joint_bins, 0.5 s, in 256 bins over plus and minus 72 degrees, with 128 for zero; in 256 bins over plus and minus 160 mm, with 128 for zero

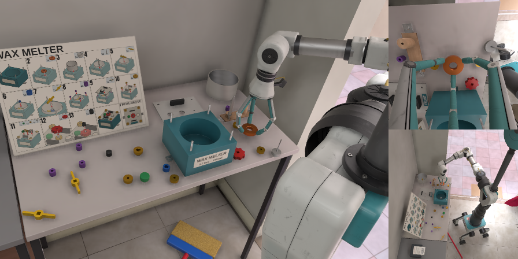R joints 82 91 -92 107 -94 77 68, 386 -468 42, 0 0 -100, -62 79 0, 49, tips 0 -31 199, 27 16 199, -26 15 199. Torso joints 317. Base. Camera 0 390 753, 45 -63 -64, -74 -66 13

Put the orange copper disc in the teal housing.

145 111 130 135 134 146 151 50 128 128 128 128 128 128 128 128 128 128 128 128 128
